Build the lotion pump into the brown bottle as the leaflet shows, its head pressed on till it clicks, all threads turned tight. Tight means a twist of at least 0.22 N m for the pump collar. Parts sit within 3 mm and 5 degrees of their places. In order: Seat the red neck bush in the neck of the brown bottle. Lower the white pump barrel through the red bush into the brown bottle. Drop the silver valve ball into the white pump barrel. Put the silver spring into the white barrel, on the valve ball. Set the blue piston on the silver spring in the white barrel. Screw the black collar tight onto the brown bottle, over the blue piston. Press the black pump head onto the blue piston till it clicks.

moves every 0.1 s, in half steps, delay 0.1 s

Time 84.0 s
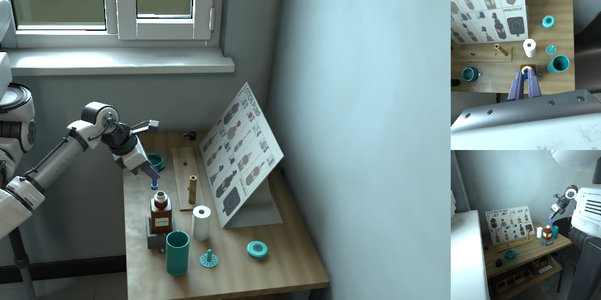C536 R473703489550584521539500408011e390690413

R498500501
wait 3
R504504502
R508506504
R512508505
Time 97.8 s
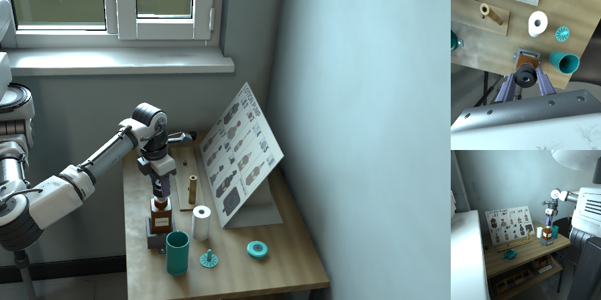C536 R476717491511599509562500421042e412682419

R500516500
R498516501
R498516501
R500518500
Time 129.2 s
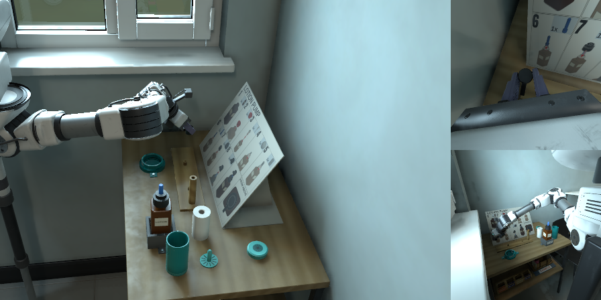C536 R489737595550578539562500421027e464661487

R486456398500504500500e460498391
R486458398500504500500e453506392
R488460396501506502500
R488460396501506502500
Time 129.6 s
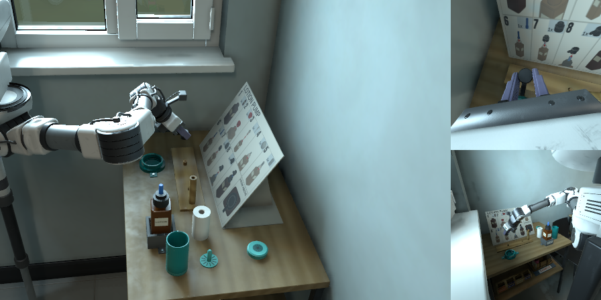C536 R486728573551578537559500419027e456662463

R488458396500506500500
R488460396498506501500e419512404
R488462396500506500500e411528404
R489464395500506500500
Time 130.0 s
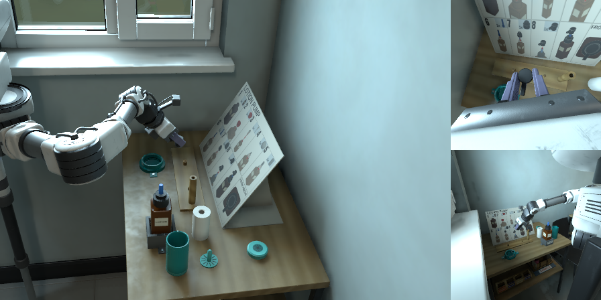C536 R483718548553578534555500416027e434661436

R489462395500506500500
R488464396
R488466394500504500500
R488468394500506500500
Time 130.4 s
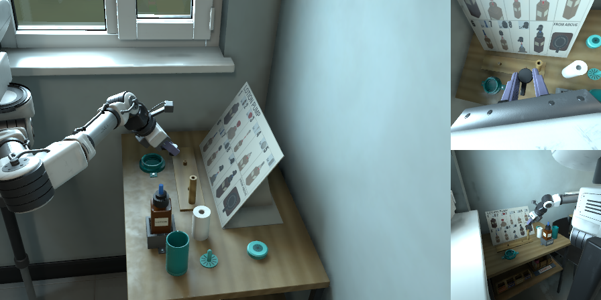C536 R481711527554578533552500415027e415662424

R488470394e383522464
R488474396500504500500
R487480402500504500500
R492494427
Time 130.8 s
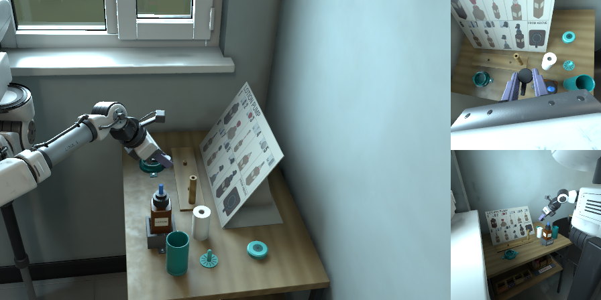C536 R478704504555577531549500413027e389668415

R496504451e458520496
R498508476
R498504488500502500500
hold
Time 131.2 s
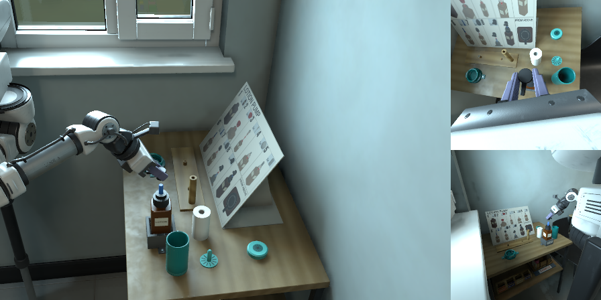C536 R477704492555578531549500413027e379674414

R500500497
hold
hold
hold
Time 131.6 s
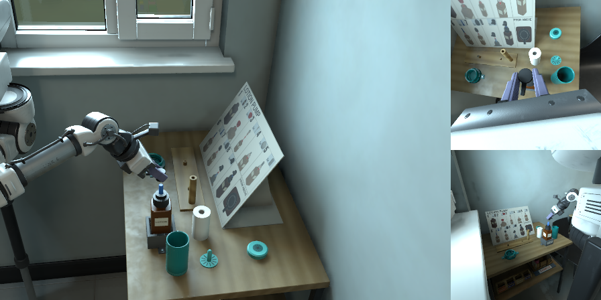C536 R477704492555578530548500412027e378674414

R501506502
R503510500
R503512500
R500514500
R500514500
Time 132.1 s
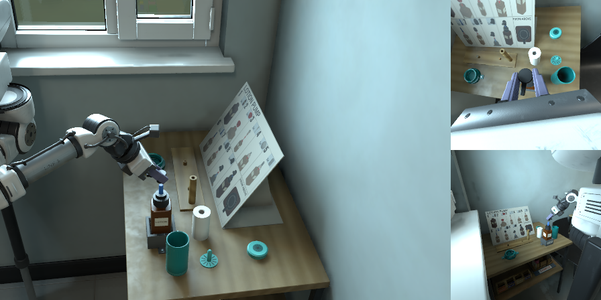C536 R477706492555578530548500412027e378675414

R500512500
R500512500
R500512500
R500510500
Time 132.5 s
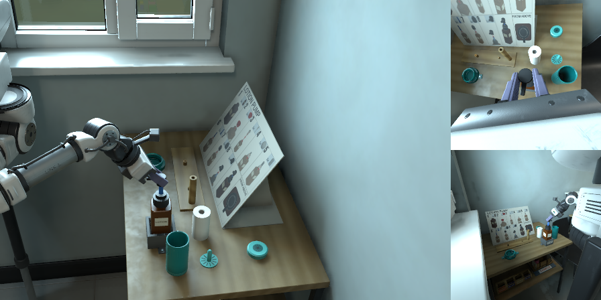C536 R477709492555578530548500412027e378676413

R500508500
R500508500
hold
hold
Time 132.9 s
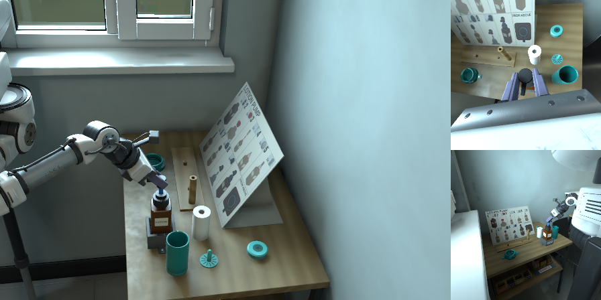C536 R477710492556577530548500412027e378678413

R500512500
R500518500
R500522500
R498524501e500500500
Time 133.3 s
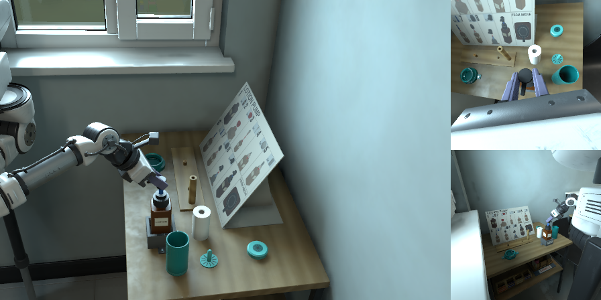C536 R477711492556577530548500412027e378678413

R498528501
R500532500
R501526502
hold
